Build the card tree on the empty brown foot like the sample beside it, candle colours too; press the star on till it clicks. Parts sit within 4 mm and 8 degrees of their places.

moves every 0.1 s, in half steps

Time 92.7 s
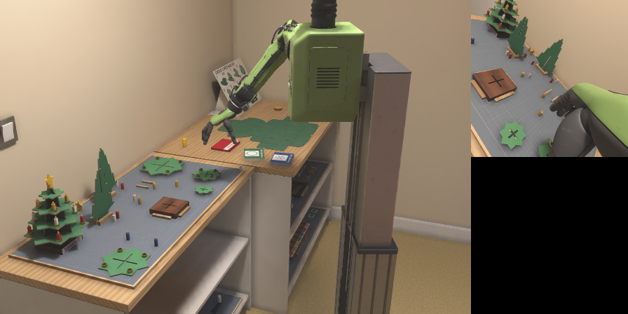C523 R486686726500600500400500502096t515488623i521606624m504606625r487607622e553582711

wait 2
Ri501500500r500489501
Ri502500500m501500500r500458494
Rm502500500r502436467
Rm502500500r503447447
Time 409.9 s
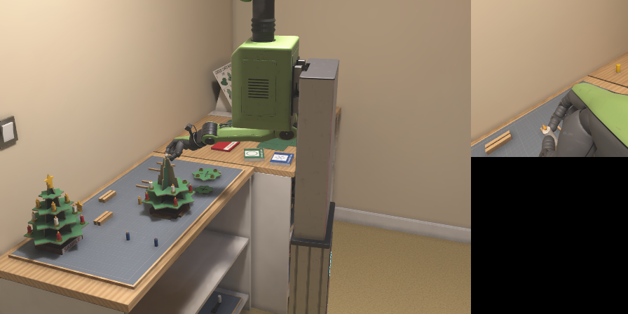C523 R433698712431568477468499595001t518534606i519556607m506544568r490541560e549656687

R556510435492470523500
R556512429490472524500
R553514429490476524500
R545516435492482520500
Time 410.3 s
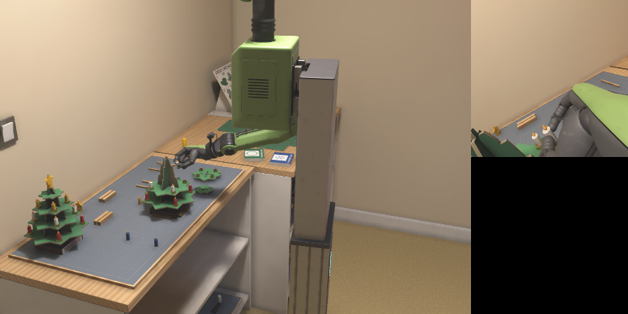C523 R445701696426553458448496586001t518534606i519556607m506544568r490541560e561653684

R535512445493488518500
R524508462496494513500
R514506477497496509500
R507502490
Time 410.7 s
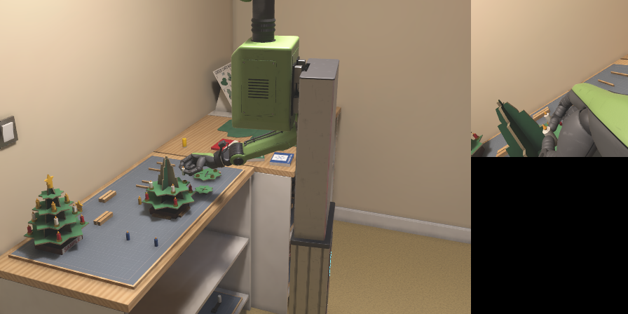C523 R450703688424545452444494583001t518534606i519556607m506544568r490541560e565654678

hold
hold
hold
R501514501500502500500
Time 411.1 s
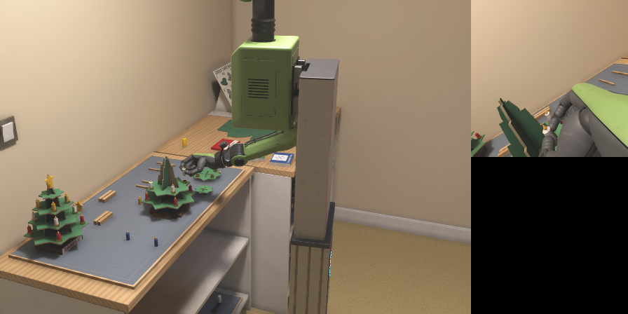C523 R451703687424544452444494582001t518534606i519556607m506544568r490541560e565654677

R501528501500504500500
R499528501500504500500
R497520500500504500500
R500520500
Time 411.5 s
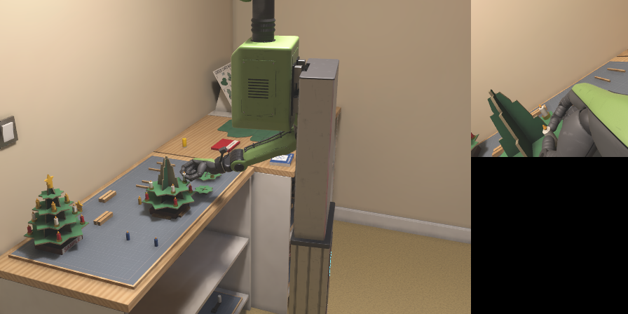C523 R451708687423543454446494584001t518534606i519556607m506544568r490541560e564656674

R501520499500504500500
R500514500
hold
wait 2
Rt500501500i500499500
